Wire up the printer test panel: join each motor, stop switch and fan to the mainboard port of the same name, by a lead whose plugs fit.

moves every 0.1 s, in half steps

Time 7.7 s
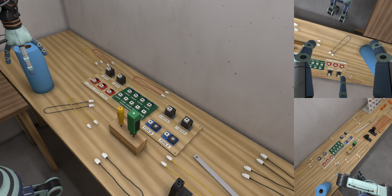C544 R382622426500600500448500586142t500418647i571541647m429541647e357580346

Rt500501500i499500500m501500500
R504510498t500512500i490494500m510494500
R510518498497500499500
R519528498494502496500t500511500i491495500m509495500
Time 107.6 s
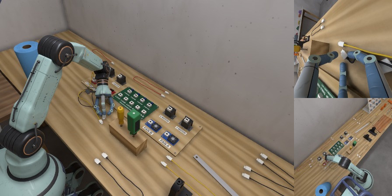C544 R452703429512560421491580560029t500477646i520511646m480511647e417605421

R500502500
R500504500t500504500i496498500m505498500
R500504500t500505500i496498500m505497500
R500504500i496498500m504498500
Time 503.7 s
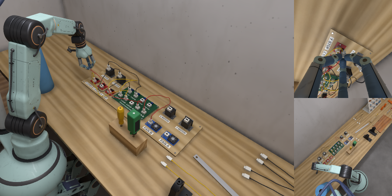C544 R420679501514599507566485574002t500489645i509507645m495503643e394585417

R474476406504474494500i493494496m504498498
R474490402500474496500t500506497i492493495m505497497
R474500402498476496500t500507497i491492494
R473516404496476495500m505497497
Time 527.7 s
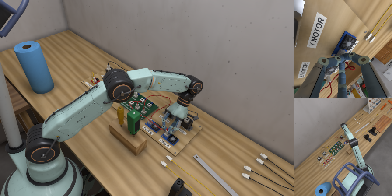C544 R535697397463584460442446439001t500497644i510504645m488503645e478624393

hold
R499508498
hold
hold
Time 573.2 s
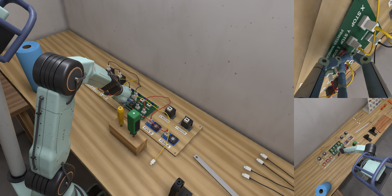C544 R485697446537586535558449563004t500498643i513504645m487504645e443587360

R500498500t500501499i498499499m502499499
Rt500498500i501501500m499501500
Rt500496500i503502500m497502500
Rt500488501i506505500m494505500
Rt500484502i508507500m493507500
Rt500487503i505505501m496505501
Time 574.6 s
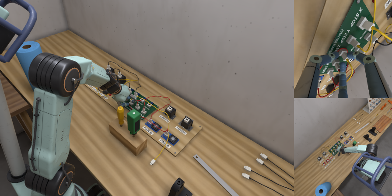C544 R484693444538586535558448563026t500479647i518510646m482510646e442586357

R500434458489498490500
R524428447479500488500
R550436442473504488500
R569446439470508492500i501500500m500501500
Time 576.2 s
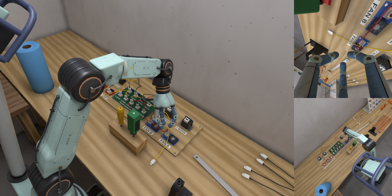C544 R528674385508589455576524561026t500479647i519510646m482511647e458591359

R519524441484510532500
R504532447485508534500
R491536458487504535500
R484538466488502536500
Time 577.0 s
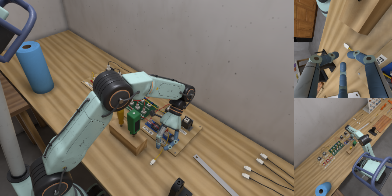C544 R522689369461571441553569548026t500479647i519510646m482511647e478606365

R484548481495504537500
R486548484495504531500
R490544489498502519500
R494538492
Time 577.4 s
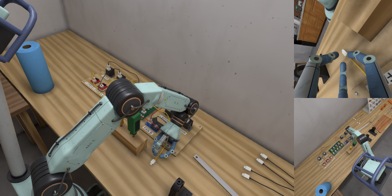C544 R519699366447561440540580546026t500479647i519510646m482511647e486616367

R496522495
R497508499500500500500
hold
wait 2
R499500498
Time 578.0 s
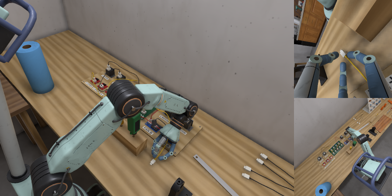C544 R519701365447560440540580546026t500479647i519510646m482511647e487617368

R497502495
R494504492
R494504492
R494504492500498500500
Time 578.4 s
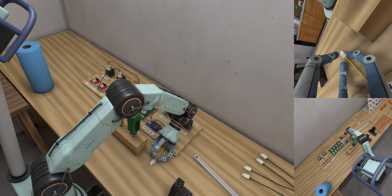C544 R518701364447560440540580546026t500479647i519510646m482511647e486616367

R494504492
R494504492
R494504492
R494504492
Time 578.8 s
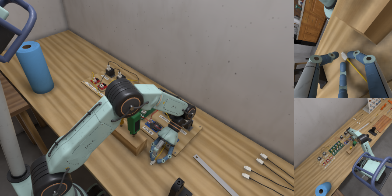C544 R517702362448560440539580546026t500479647i519510646m482511647e486615367

R494504492500498500500
R494504492
R495504494
R498506496
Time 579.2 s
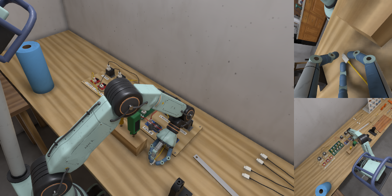C544 R515703360448560439539580546026t500479647i519510646m482511646e485614366

R500508500
R500500500
Ri499502501m499502501
Rm499502501
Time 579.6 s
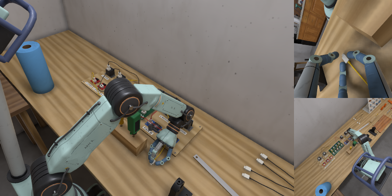C544 R515703360448560439539580546026t500479647i519510646m482510646e485614366

hold
Ri500501500
hold
Rt500505500i495498500m504499500
Rm504498500
R500504500t500505500m504498500
R500504500t500505500i495497500m504498500
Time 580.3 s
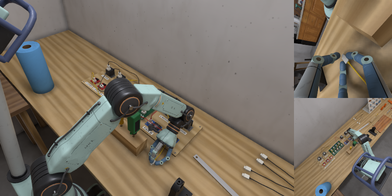C544 R515703360448560439539580546017t500484647i515508647m485508647e485614366

R500504500t500505500i499500500m500501500
R500506500t500505500m500501500
R500506500t500505500
R500506500t500505500
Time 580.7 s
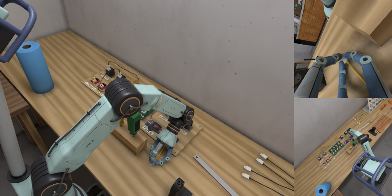C544 R515704360448560439539580546012t500489647i514506647m485506646e486614366

R499508498t500505500
R499508498t500501499i498502499m501502500
R499510498t500504497i492499497m507500498
R499510498t500510493i484495492m515496493
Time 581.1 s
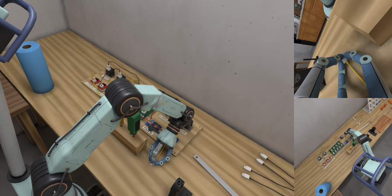C544 R516705361448561439539580546008t500492646i514503645m485503645e486615367

R499510498t500516490i478492488m521493489
Ri479494488m520495489
hold
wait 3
R500502500
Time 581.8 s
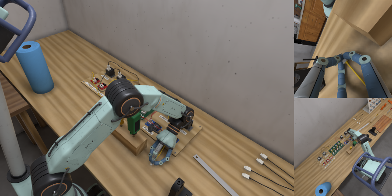C544 R516705360448560439539580546005t500494645i512502645m487502644e486615367

R500496500
R499488498
R499482498t500511494i479493488m520494489
R500486500i479492487m521493488
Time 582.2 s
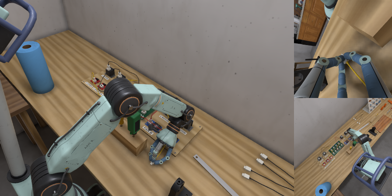C544 R515702360448560439539580546003t500497644i512504645m487504645e485614366

hold
hold
hold
R505478497500500496500
R512456497501502488500
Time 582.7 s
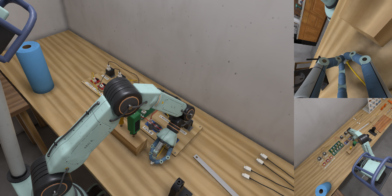C544 R516700360449561439540579546003t500497644i512504645m487504645e484612365

R514438498502504477500t500508495i478492487m522493487
R515428500505504467500
R515422504506504464500
R517422508506504462500
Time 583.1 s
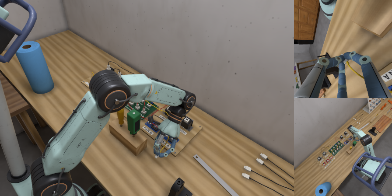C544 R520686360462573443557567547003t500497644i512504645m487504645e474601360

R517426512507504464500
R514424516509504463500
R513426518509502463500
R513426518510502464500i477492486
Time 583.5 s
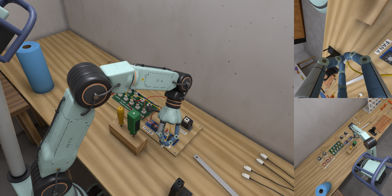C544 R524670364483584449574545550003t500497644i512504645m487504645e462592355

R514426520512504464500
R514426520512504464500
R511426524513504465500t500507496
R508424532515502466500
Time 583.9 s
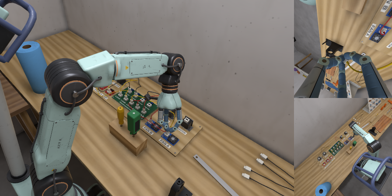C544 R527654369505590457584519550003t500497644i512504645m487504645e451586349

R489430547518498467500i477493485m523494486
R468442563517492470500
R449460576518486476500
R439478581517482483500
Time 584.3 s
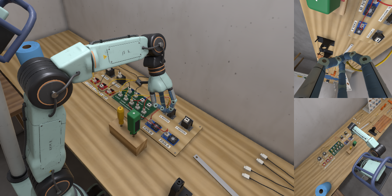C544 R522641382527592470583494556003t500497644i512504645m487504645e439582343

R432486582517480485500
R429490584518480487500
R429492584520482491500
R430496583521482493500t500506497i476493486
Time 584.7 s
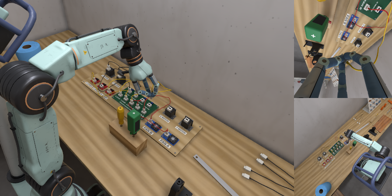C544 R507639400539591487573478565003t500497644i512504645m487504645e434580336

R428504582520482495500
R424512579519482498500
R423518577517482499500i476493485m524494486
R423522576515482500500
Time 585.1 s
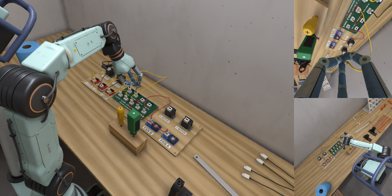C544 R491640418543590505563466570003t500497644i512504645m487504645e434580333

R422524574514484502500m524494485
R420524575515486504500
R423524576515488504500t500505497
R423524576515488504500
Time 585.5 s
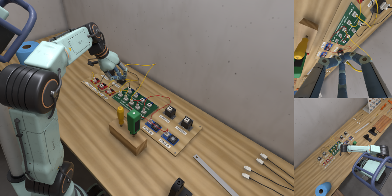C544 R474645434541589519556459572003t500497644i512504645m487504645e436580337

R424528575515488504500i475493484
R425530577515490504500
R432538578511494506500
R440546579510496507500
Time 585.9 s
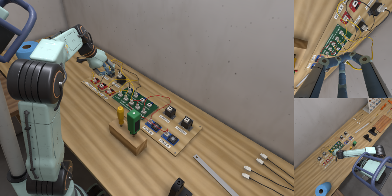C544 R458651451537588530553453571003t500497644i512504645m487504645e436582346

R447554580510498507500
R451560580509502505500i475494484
R456564580509502505500
R457566579510502507500
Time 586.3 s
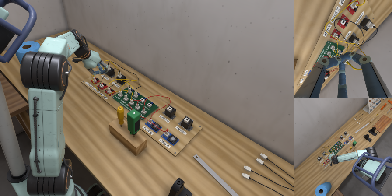C544 R446663468534587535555451568003t500497644i512504645m487504645e434586362

R459570574508504507500
R463578568507506506500
R473592552503506505500
R482598533500506504500t500504498
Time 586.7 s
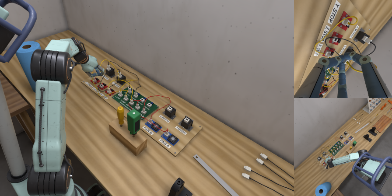C544 R438680482532587537560451563003t500497644i512504645m487504645e431594378

R493584514499504503500
R499558503
R502532499
R500512500
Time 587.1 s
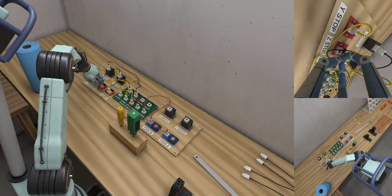C544 R437693484532588536562452563003t500497644i512504645m487504645e430599385

R500504500m525494484
hold
hold
R500506500499500503500
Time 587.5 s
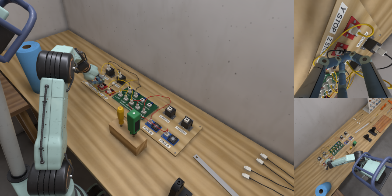C544 R437694484531588536562452563003t500497644i512504645m487504645e430599385

R500510500
R500514500497500503500
R500514500
R500510500i474494484
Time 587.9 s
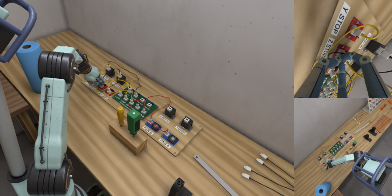C544 R437697484530589535563454563003t500497644i512504645m487504645e430600386

R500504500
R500504500
R500506500
R500506500498500501500
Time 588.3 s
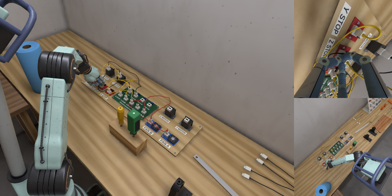C544 R437697484530589535563454563003t500497644i512504645m487504645e430600386

R500506500
hold
Ri474493483
hold
hold
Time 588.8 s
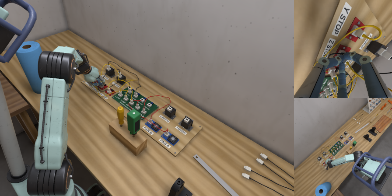C544 R437697484529589535563455563003t500497644i512504645m487504645e430600386

R501508502m526494484
Rm526494483
R500510500
R500510500
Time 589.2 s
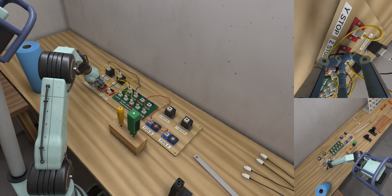C544 R437698484529589535563455563003t500497644i512504645m487504644e430600387

R501512502
R501512502
hold
Rt500511492i479491487m520491488
hold
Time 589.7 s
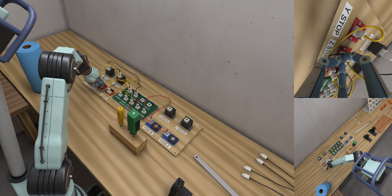C544 R437699484529589535563455563003t500498643i512504645m487504644e430601387

hold
R503510501495500504500
R503512503492500506500
R503512503498500501500
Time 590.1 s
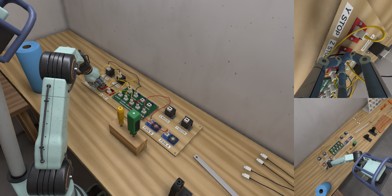C544 R437699484527591532564458564003t500498643i512504645m487504644e430601388

R500512500505500496500
R500506500
R501500502
R501496502
